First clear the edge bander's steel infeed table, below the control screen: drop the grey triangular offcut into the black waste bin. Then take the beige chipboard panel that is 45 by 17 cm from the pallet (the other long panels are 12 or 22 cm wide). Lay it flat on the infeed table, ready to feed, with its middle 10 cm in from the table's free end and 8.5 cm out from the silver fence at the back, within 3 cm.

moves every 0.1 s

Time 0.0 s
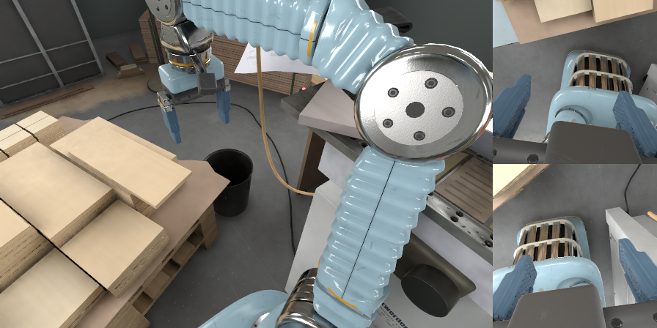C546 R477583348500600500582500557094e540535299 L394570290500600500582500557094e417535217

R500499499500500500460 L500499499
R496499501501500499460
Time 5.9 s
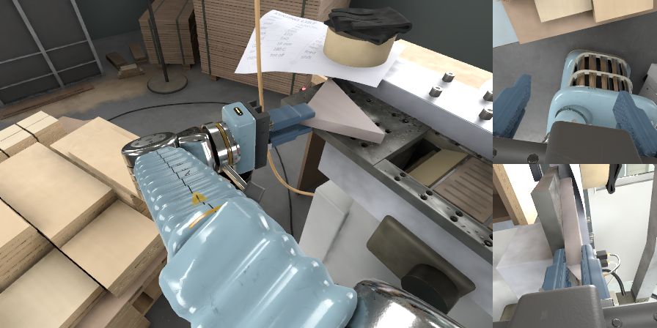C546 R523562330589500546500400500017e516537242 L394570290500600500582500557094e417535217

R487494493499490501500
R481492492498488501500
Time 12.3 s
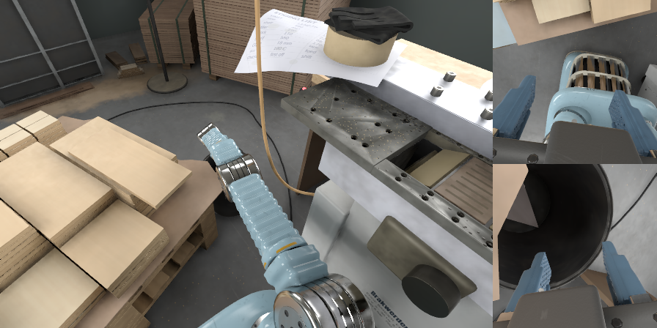C546 R478702449517587546519451585060e495624351 L394571290501600502582498557077e417535216

R500498499 L499524506508499496460
L500531509512499494500
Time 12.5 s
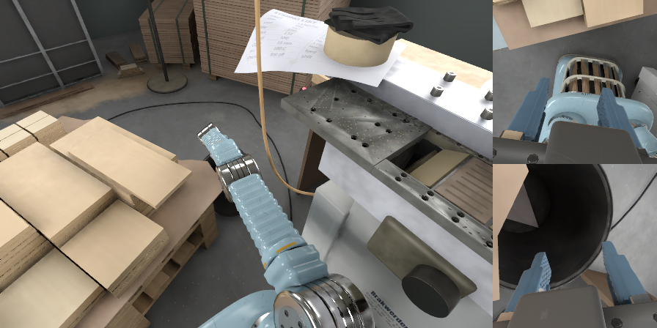C546 R478702449518587546519451585060e495624351 L394577292504600508582492557049e417535214

L500539512514499492500
L500544515516498490500
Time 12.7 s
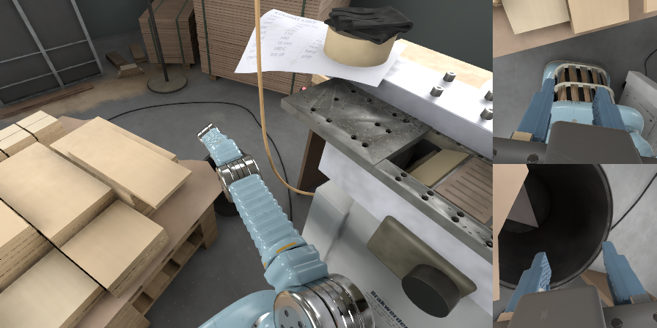C546 R478702449518587546519451585060e495625351 L394586295510598518581482556045e417535210

L500548517516498489500
L500547517516498488500
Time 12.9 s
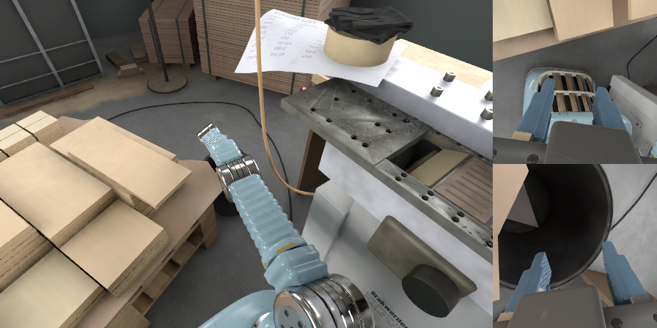C546 R478702449517587546519451585060e496625351 L394596298517594529578469555045e417535209

L501547517515498487500
L501546517515498486500
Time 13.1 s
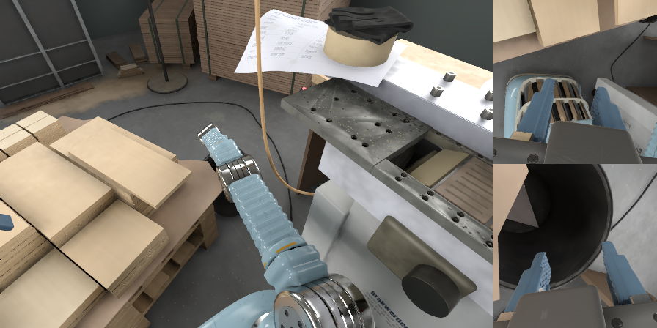C546 R478702449517587546519451585060e496624351 L394603301523590536575460553045e416535209

L502547518514498486500
L502546519514497486500
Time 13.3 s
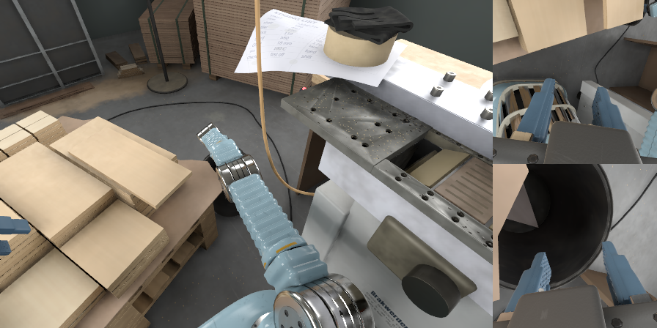C546 R478702449517587546519451585060e496624351 L394613305531584545569448549045e413536212

L503546521513497485500
L504545522513497484500
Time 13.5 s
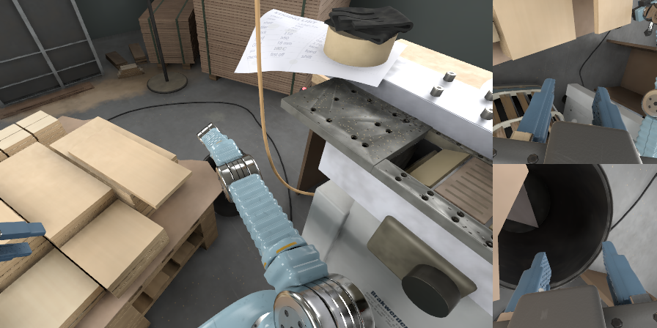C546 R478702449517587546519451585060e496624351 L395624310540574554560434545045e408538218

L505545524512496484500
L506545527512495485500
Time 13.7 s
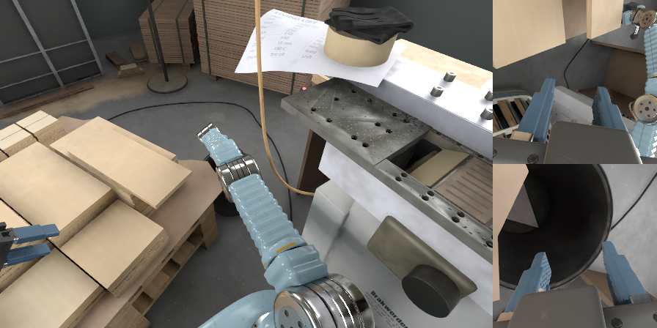C546 R478702449517587546519451585060e496624351 L396634315546564561551424541045e402543224

L508543531512494485500
L510541534512493486500
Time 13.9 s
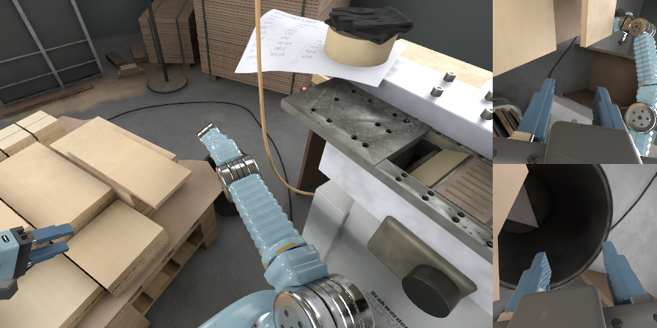C546 R478702449518587546519451585060e496624351 L398643322550554568541417536045e394549231

L511538537512492486500
L512536540513492487500
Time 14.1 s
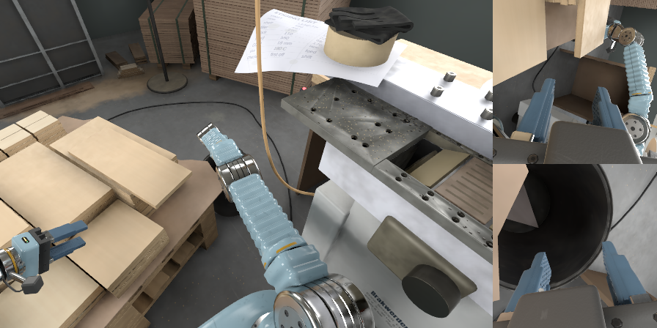C546 R478702449517587546519451585060e496624351 L400651329551544574531410531045e386558237

L512533543514491487500
L513530544514491488500
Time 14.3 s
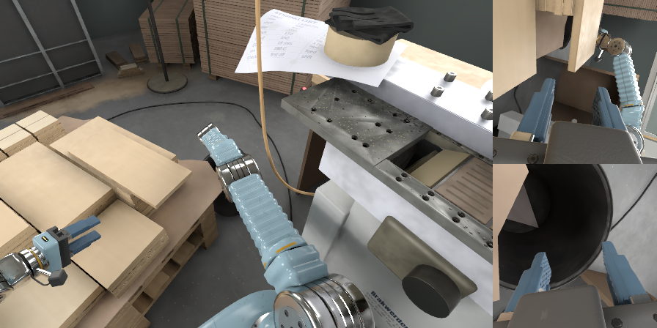C546 R478702449518587546519451585060e496624351 L402658338550532581522406525045e379569243

L514527546514491488500e481563534
L515525547514491489500
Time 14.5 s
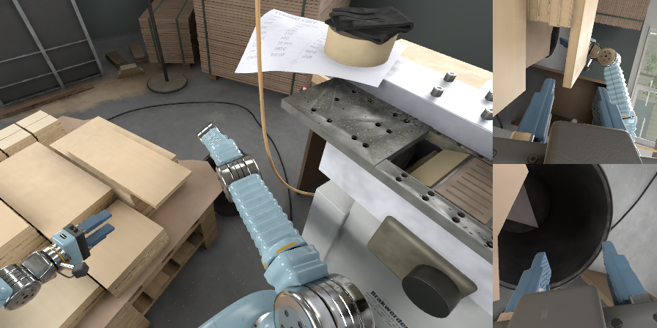C546 R478702449518587546519451585060e496624351 L405664347547521586513402517045e375582250

L514521544513491490500
L513518539512491492500
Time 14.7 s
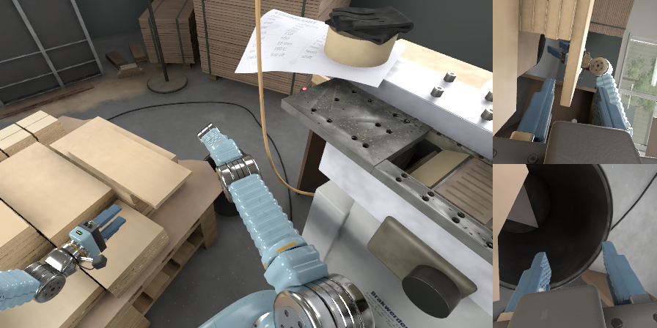C546 R478702449517587546519451585060e496624351 L408668356543510590505401509045e374594256

L510513531510493494500
L507508523508495496500
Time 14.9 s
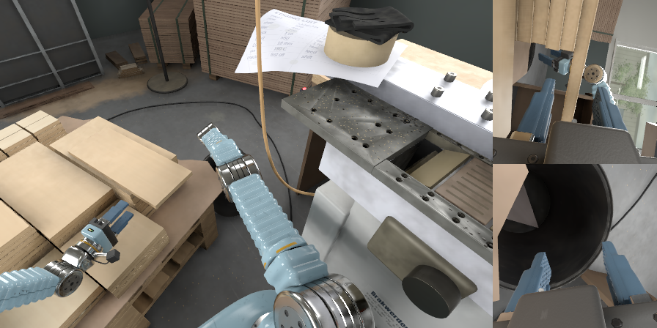C546 R478702449517587546519451585060e496624351 L409671361539503592502400503045e374603260

L504502513
L502500505502499499500
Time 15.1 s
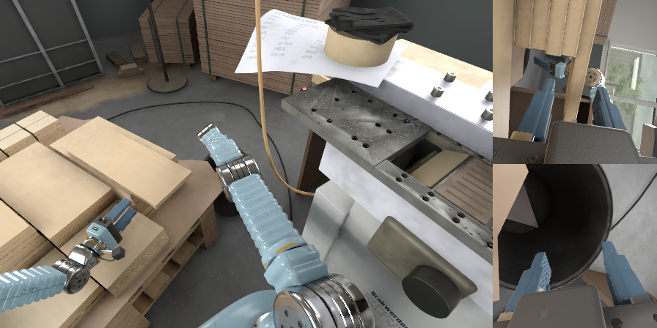C546 R478702449517587546519451585060e496624351 L410672364538501592500400500045e375607262

hold
hold
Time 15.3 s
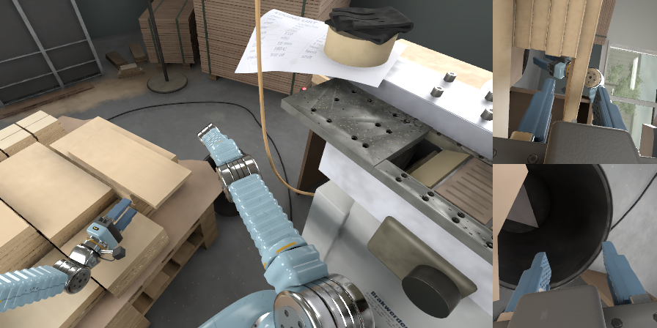C546 R478702449518587546519451585060e496624351 L410672364538500593500400500045e375608262

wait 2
L501497499
L501496499
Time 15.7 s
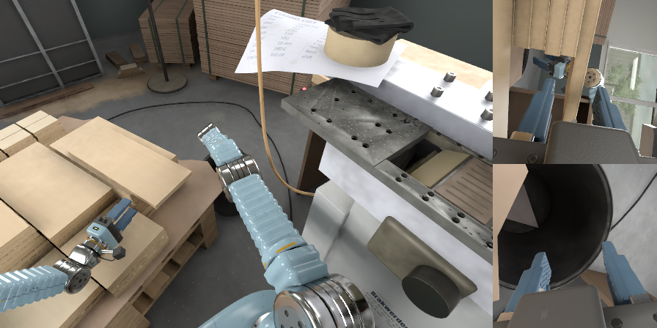C546 R478702449517587546519451585060e496624351 L410672364538500593500400500045e375608262

hold
hold
hold
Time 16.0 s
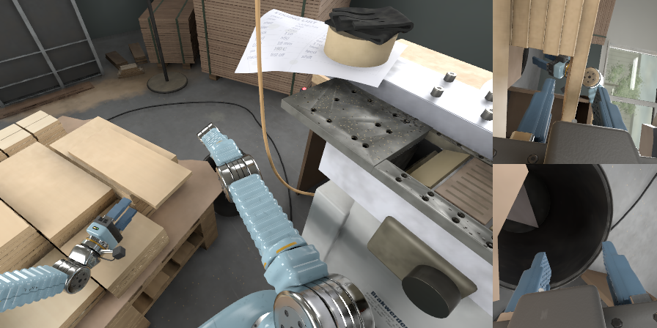C546 R478702449517587546519451585060e496624351 L410671364538500593500400500045e375607262

L503498506
L507498513
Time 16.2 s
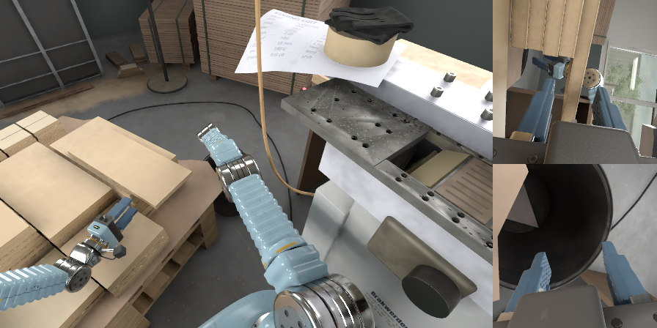C546 R478702449518587546519451585060e496624351 L411671365538500593500400500045e375607263

L511497523
L513498529
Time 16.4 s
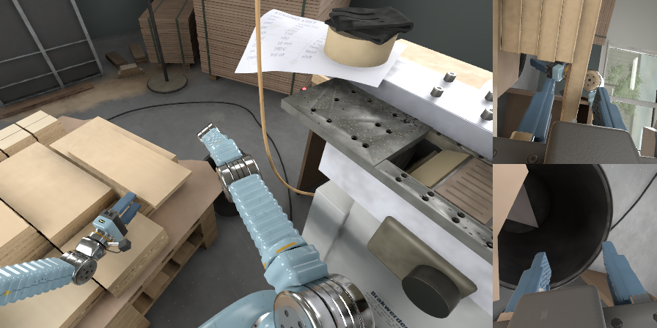C546 R478702449517587546519451585060e496624351 L413671370538500592500400500045e377609265

L515498531
L514498530
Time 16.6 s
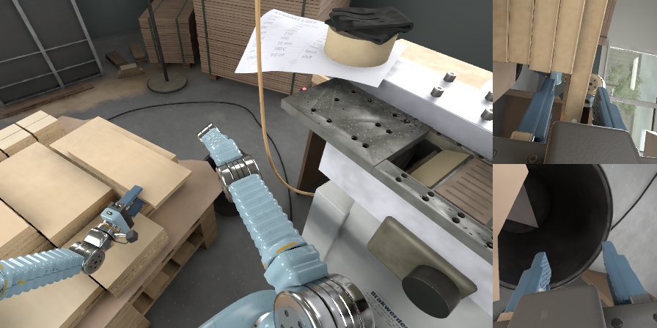C546 R478702449517587546519451585060e496624351 L416671377538500592500400500045e380611270

L510498524
L508498517
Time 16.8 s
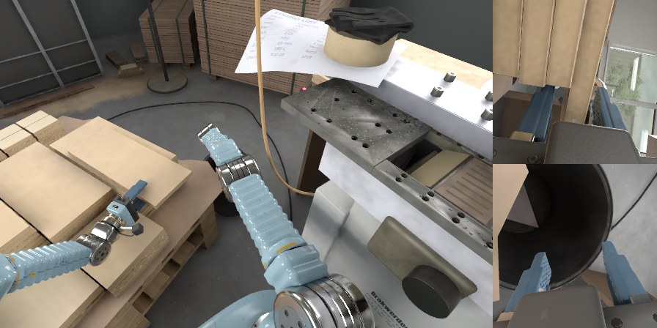C546 R478702449517587546519451585060e496624351 L418671381538500592500400500045e383612273

L504498509
hold
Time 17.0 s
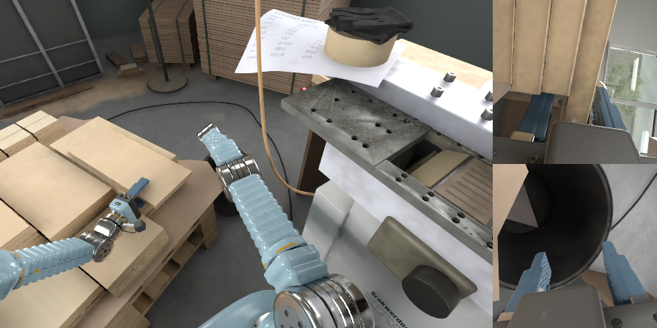C546 R478702449517587546519451585060e496624351 L419671383538500592500400500045e384613274

hold
L500499499500500500460
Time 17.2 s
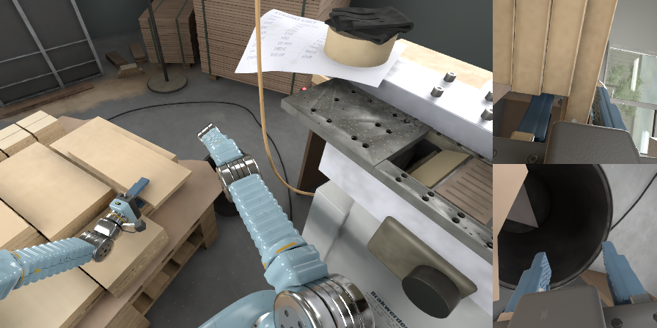C546 R478702449517587546519451585060e496624351 L419671383538500593500400500045e384613274

L500499499500500500460
L500499499500500500460
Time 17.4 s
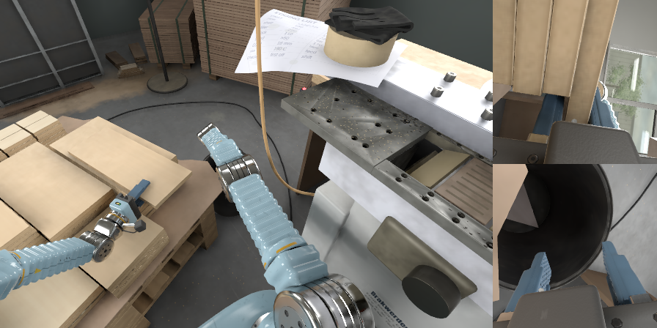C546 R478702449517587546519451585060e496624351 L419671383538500592500400500023e384613274

hold
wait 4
L502499492
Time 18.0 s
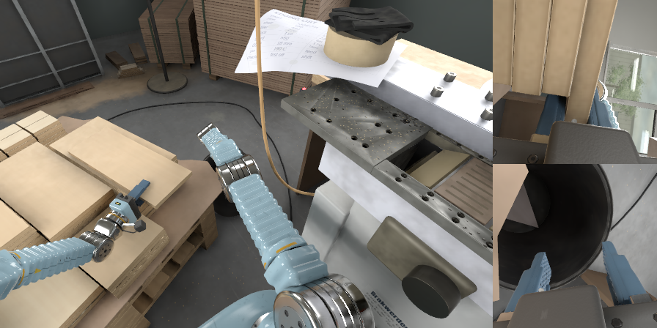C546 R478702449517587546519451585060e496624351 L419671383538500592500400500023e384613274

L505499484
L508498474
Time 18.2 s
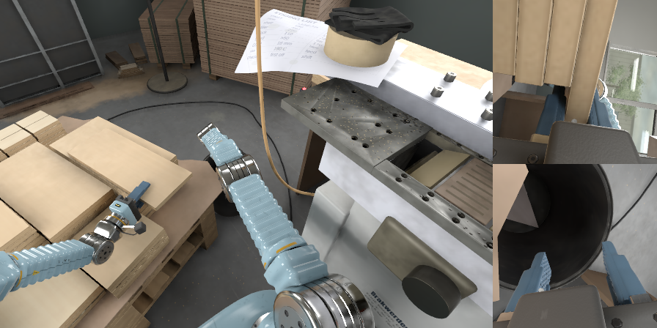C546 R478702449517587546519451585060e496624351 L419671381537500593500400500023e383612273

L510498467
L512498462
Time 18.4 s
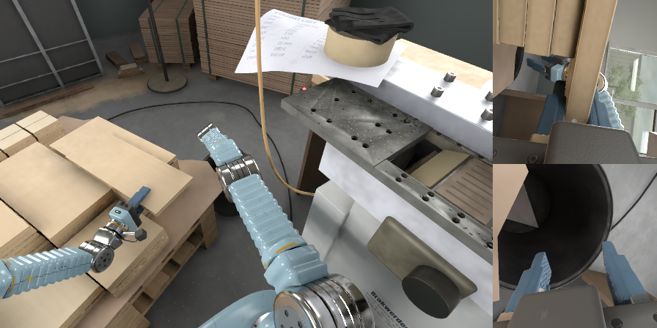C546 R478702449517587546519451585060e496624351 L421671374537500593500400500023e381610270

L513498461
L513498462500501500500
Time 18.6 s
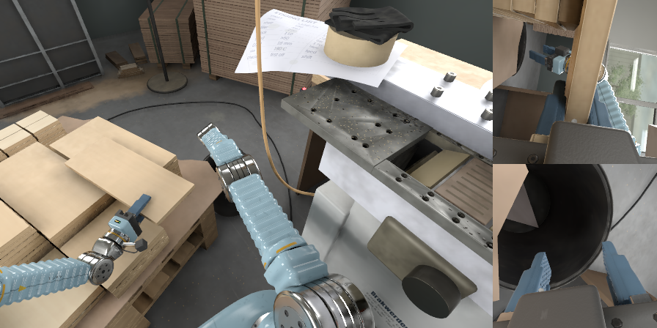C546 R478702449517587546519451585060e496624351 L424671367537500593500400500023e378608267

L512498465
L510498472
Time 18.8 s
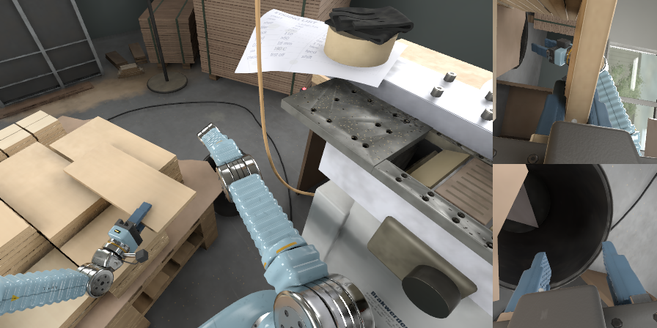C546 R478702449517587546519451585060e496624351 L426671360537500593500400500023e376607265

L507498480500501500514
L504498489
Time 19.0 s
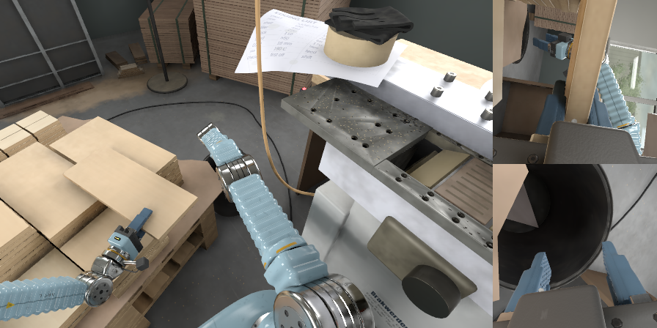C546 R478702449517587546519451585060e496624351 L427671355537500593500400500028e375607263

hold
hold
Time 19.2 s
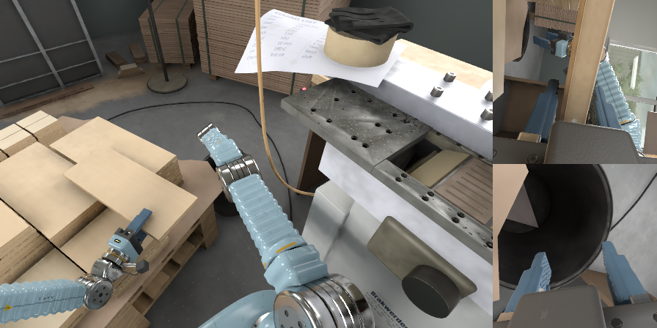C546 R478702449517587546519451585060e496624351 L428671354537500593500400500037e375606263

L499498501
L491498507500502500500
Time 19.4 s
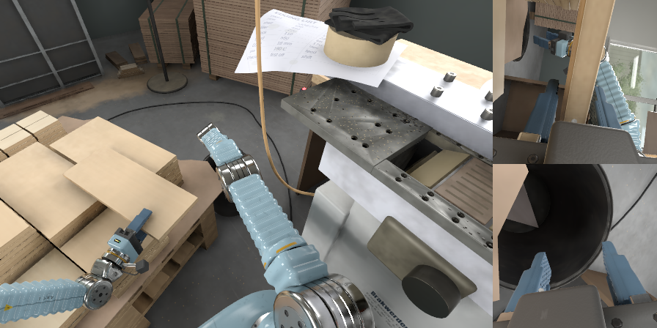C546 R478702449517587546519451585060e496624351 L428671355537500593500400500037e375606263

L480498514500503500500
L468499522500504500500
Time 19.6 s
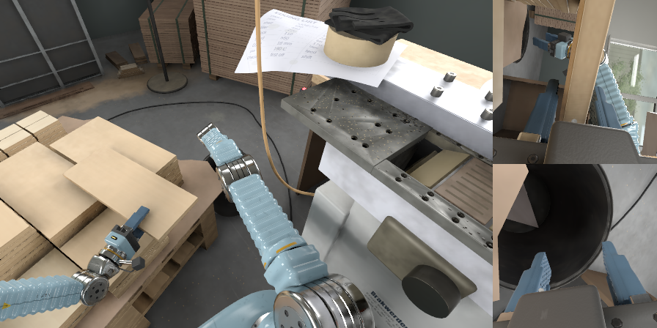C546 R478702449517587546519451585060e496624351 L424671357539500592500400500037e375606263

L461499527500505500500
L457499530500506500500
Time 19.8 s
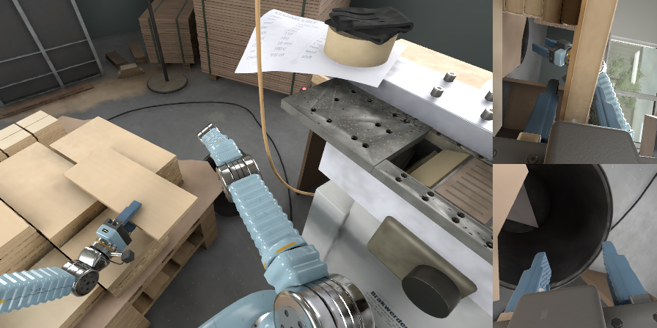C546 R478702449517587546519451585060e496624351 L416671363543500590500400500037e376607264

L458498530500505500500
L465498525500504500500
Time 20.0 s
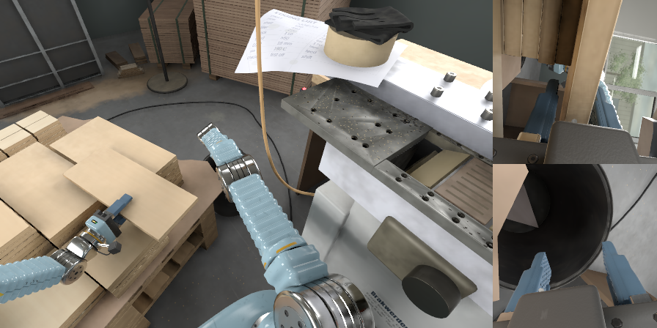C546 R478702449517587546519451585060e496624351 L408671369546500589500400500037e377609266

L474498518500503500500
L486498509
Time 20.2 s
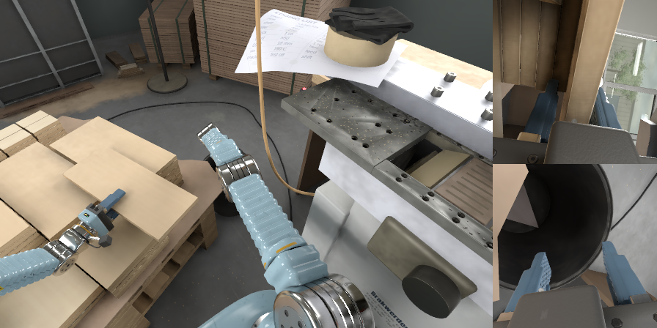C546 R478702449517587546519451585060e496624351 L402671373549500587500400500037e378611268

hold
L500498500
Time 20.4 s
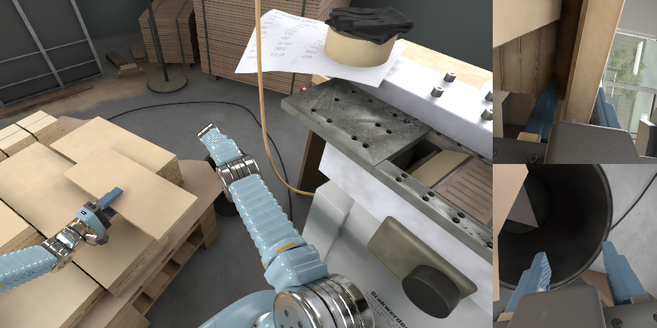C546 R478702449517587546519451585060e496624351 L401671374549500587500400500037e379612268

L500498500500500500464
hold
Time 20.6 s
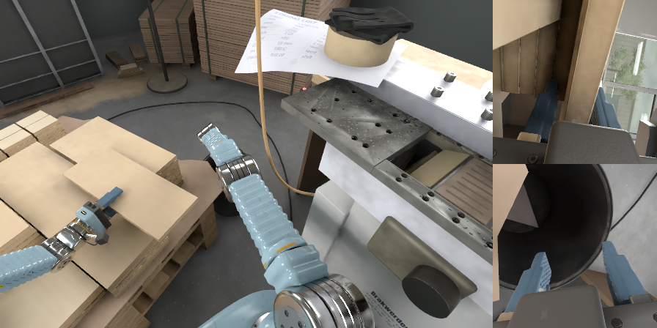C546 R478702449517587546519451585060e496624351 L401671374549500587500400500037e379612268

hold
hold
